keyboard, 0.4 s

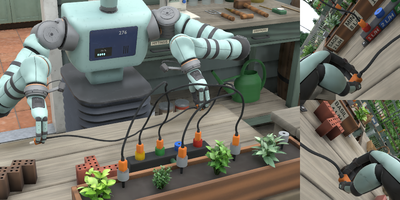R -304 608 1042, -11 98 -16, 29 -12 -95, 11, tips 13 26 104, 20 50 105, 5 50 105. L 166 606 1254, 11 99 -2, -51 8 85, 11, tips 12 -26 105, 21 -49 106, 5 -50 105. Camera 684, 0 42 91, 100 -1 0

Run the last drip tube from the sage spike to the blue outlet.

R> d37 r22 w1 k2 e8 l13 x11 L> d26 r27 s23 k10 q5 j9 x11 thumb -1 3 1 index 0 0 1 middle 1 0 1
